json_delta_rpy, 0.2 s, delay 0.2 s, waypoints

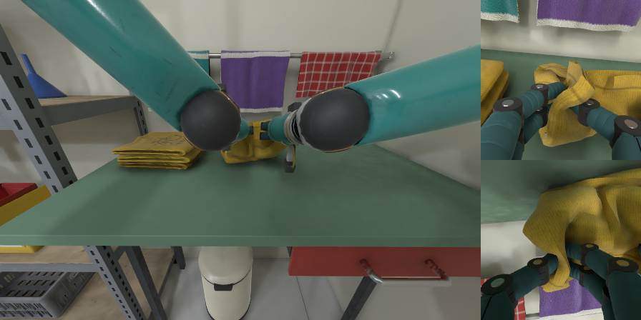R 616 -92 958, 94 7 -32, -6 100 5, 0, tips 0 -9 144, 12 9 146, -12 8 147. L 623 22 956, 95 -6 -32, -4 -100 6, 0, tips 0 14 144, 12 -3 147, -12 -4 146. Base. Head 0 25. Camera 200 0 1073, 91 0 -42, 0 -100 0

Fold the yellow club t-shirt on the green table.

{"right": {"position": {"x": -35.0, "y": 0.0, "z": -15.0}, "rotation": {"roll": 0.3, "pitch": -0.8, "yaw": -0.3}, "thumb": {"thumb_x": 0.0, "thumb_y": 20.1, "thumb_z": -11.1}, "index": {"index_x": 0.0, "index_y": -15.9, "index_z": -7.4}, "middle": {"middle_x": 0.0, "middle_y": -17.2, "middle_z": -8.4}}, "left": {"position": {"x": -35.0, "y": 0.0, "z": -15.0}, "rotation": {"roll": 0.0, "pitch": -0.5, "yaw": 0.0}, "thumb": {"thumb_x": 0.0, "thumb_y": -20.4, "thumb_z": -10.1}, "index": {"index_x": 0.0, "index_y": 17.5, "index_z": -8.8}, "middle": {"middle_x": 0.0, "middle_y": 17.0, "middle_z": -9.2}}, "base": {"forward": -0.3, "left": 0.0, "turn_left": 0.0}, "head": {"pan": 0.1, "tilt": 0.0}}
